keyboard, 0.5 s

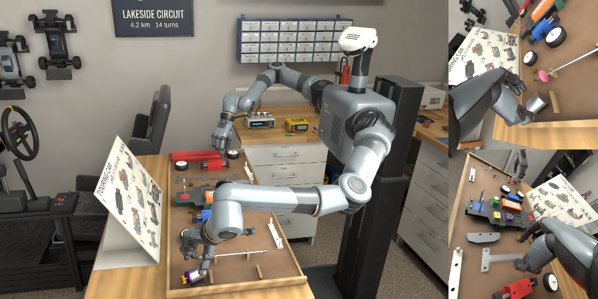R 2 602 1307, 0 100 0, -49 0 -87, 23, tips 17 19 124, 26 74 125, 6 44 75, -13 40 66. L -74 659 707, -22 97 -13, 52 0 -86, 50, tips 17 -14 124, 27 -80 125, 6 -80 125, -13 -40 67. Base. Camera 737, 0 41 91, 100 -1 0

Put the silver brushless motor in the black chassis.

L> a1 f15 w2
